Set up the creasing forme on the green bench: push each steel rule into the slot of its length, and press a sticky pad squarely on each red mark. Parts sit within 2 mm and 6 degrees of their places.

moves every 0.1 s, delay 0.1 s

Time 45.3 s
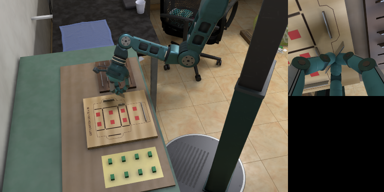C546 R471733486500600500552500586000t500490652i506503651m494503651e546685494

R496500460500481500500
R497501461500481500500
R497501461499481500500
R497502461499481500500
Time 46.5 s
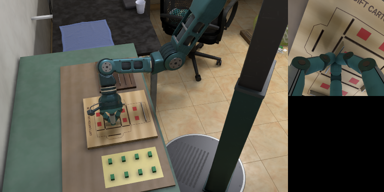C546 R467736446500600500479500598000t500490652i506503651m494503651e527678481

R500506501500500500500
hold
hold
R500500500
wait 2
R501500500499500504500
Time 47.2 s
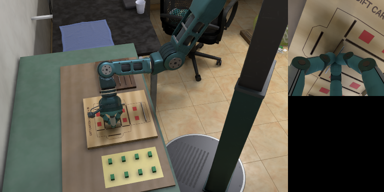C546 R467739446500600500479500598000t500490652i506503651m494503651e527678481

R502500500498501508500
R503501501499501507500
R501502501
R501503500
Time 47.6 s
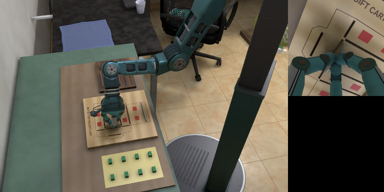C546 R467739447492600498480500598000t500490652i506503651m494503651e532680482

R500503500500500498500
R499504499501500495500
R497504499502500492500
hold
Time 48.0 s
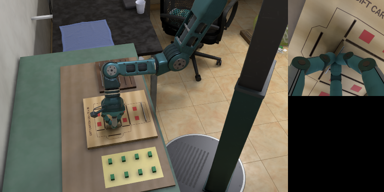C546 R467740446495600499480500598000t500490652i506503651m494503651e531680482

hold
hold
R500503500
R500505500
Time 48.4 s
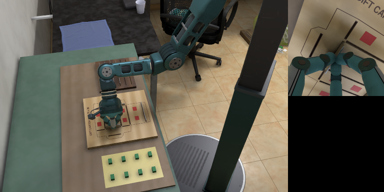C546 R467741446499600500480500598000t500490652i506503651m494503651e527678481

R500506500
R499505500
Rm524486481
R500503500500500499500
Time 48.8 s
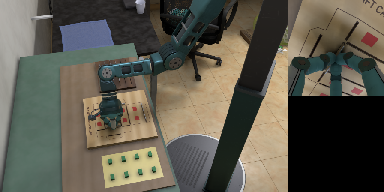C546 R467742446500600500480500598000t500491652i506503651m494503651e527678481

hold
hold
Rt500515492i482489487m519489487
Rt500505497i493496496m507496496
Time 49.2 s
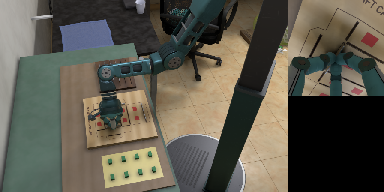C546 R467742446500600500480500598000t500491652i506503651m494503651e526678481

Rt500499500i501500500m499500500
Rt500499500
Rt500498500i502501500m499501500
Rt500498500i502501500m498501500
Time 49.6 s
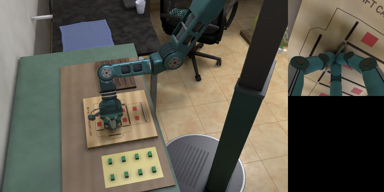C546 R467742446500600500480500598001t500489652i507504652m493504652e526678481

R500503500t500496500i504502500m496502500
Rt500495500i504502500
Rt500495501i504503501m496502500
Rt500495501i504502501
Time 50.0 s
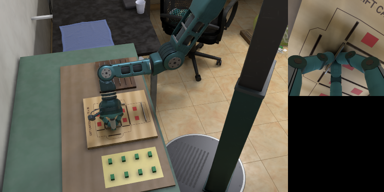C546 R467743446500600500480500598006t500486650i509505651m491505651e526678481

R500501500t500496502m497502501
R500495500t500496502i504502502
R500489501m497502501
R500484503500504500500t500502499i497498499m503498499
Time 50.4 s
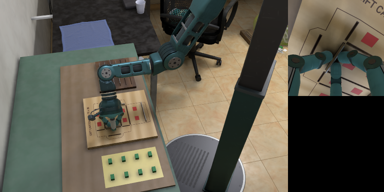C546 R467742446500600500480500598013t500483652i512507651m488507651e527678481

R500485507500509500500t500507497i492495495m508495496
R500490516500514500500t500501500i500500499m499500501
R499495526500517500500i505503502
R498497538500519500500
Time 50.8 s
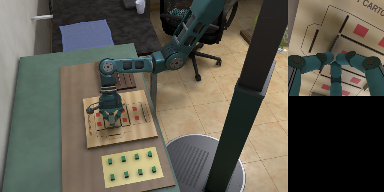C546 R467736450500600500491500600005t500487650i508505649m492505650e529679483

R497498547500519500500i503502502
R497499551500519500500
R497499552501519500500
R498499551501519500500
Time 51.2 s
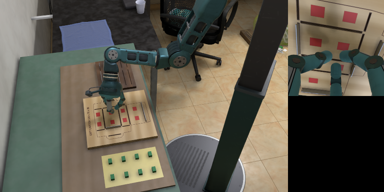C546 R466735468500600499518501598015t500484652i514508652m487507652e535682490

R498499551501519500500
R498500552501519500500
R497500552501519500500
R497500552500519500500
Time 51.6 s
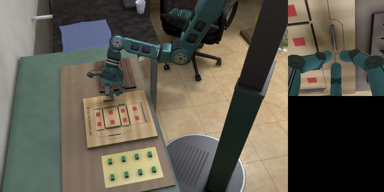C546 R465735489500600499544500590015t500484652i514508653m487507652e538683496

R497501552500519500500
R497501552501519500500
R497501551501519500500
R497501551501519500500
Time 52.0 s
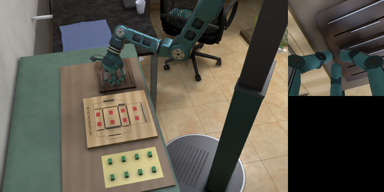C546 R465735511500600499567501574015t500484652i514508653m487507652e538683502

R497502551501519500500
R497502552501519500500
R498503551501519500500
R498503548501519500500
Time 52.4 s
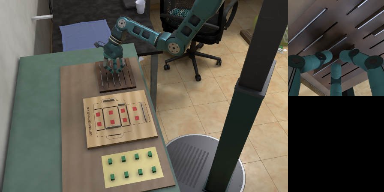C546 R464736532500600499585500553015t500484652i514508653m487507652e536680509

R498503542501519500500
R498502531500517500500
R499503521500514500500
R499506510501508501500
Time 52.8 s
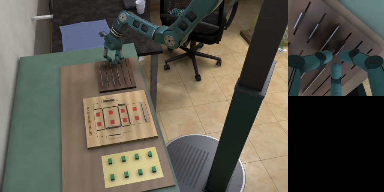C546 R463737551500600499597500526015t500484652i514508653m487507652e533677517

R500510503
R501511499
R500508500
R500505500
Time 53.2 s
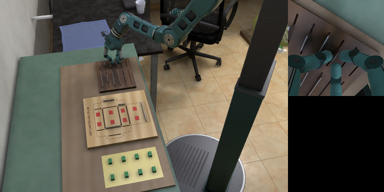C546 R463741553500600500598500521015t500484652i514508653m487507652e533677517

R500501500500500500500
hold
hold
Rt500502500i497498500m502499500
Rt500504500i495497500m504498500
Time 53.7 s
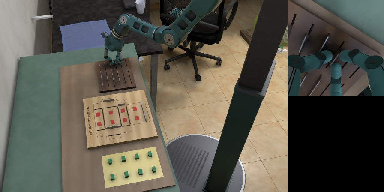C546 R463742552500600500598500521015t500484652i514508653m487507652e533677517

hold
Rt500504500i495497499m504498500
Rt500504500i495497499m504498500
Rt500500501i495497500m504498500
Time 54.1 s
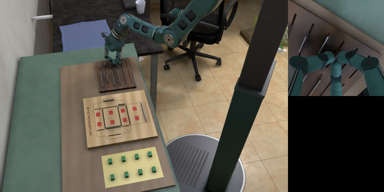C546 R463742552500600500598500521006t500488652i509505653m491505652e533677517

Rt500499500i501500500m505497500
Rt500508496i491495494m509495494
Rt500517491i481489486m518489486
Rt500522487i474485479m525486478
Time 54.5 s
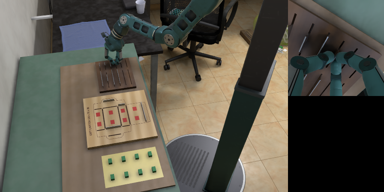C546 R463742552500600500598500521002t500488653i507504652m494504653e533677517

Rm524486480
R500495500
R500489500500499500500i476486481
R500483497500496500500
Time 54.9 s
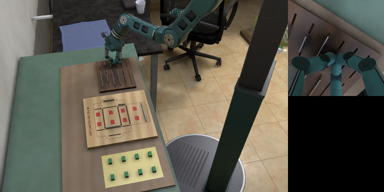C546 R463741552500600500598500521000t500490652i506503651m495503651e533677517

R501481493500491499500
R503486484500486499500
R504493476500483500500
R507498463500481500500
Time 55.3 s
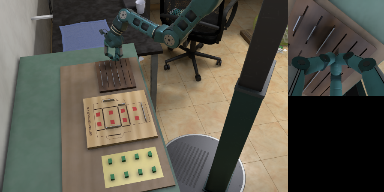C546 R463734549500600500595500533000t500490652i506503651m495503651e533678516

R508498455500481500500
R509498450500481500500
R509498449499481500500
R509499449499480499500
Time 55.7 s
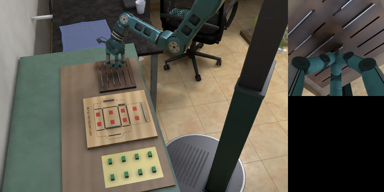C546 R466733532500600501582500557000t500490652i506503651m495503651e538681508

R509499450499480499500
R509500451500481500500
R509500450499481500500
R509500449499481500500
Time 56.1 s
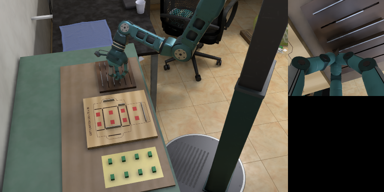C546 R470733511500600501563500578000t500490652i506503651m495503651e542684501

R509500449499481499500
R509500450500481500500
R509501451499481500500
R509501451499481500500
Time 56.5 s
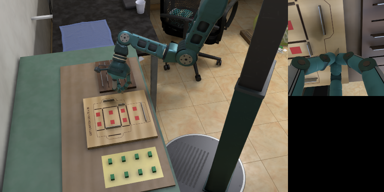C546 R473733490500600501539499592000t500490652i506503651m495503651e545685495

R509501450499481500500
R509502450500481500500
R509502451499481499500
R508502454499481499500
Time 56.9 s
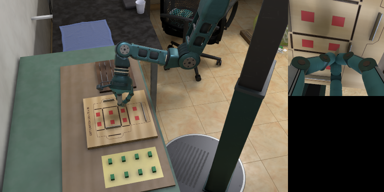C546 R477734466500600501509499600000t500490652i506503651m495503651e544685489

R507503459499482500500
R505502469499483500500
R504503480499486500500
R502507490499492500500
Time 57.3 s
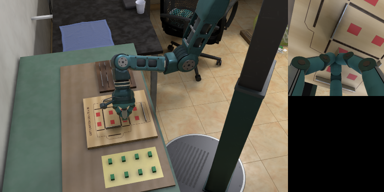C546 R480735451500600501483500599000t500490652i506503651m495503651e540684485

R501512497
R500509500
hold
hold
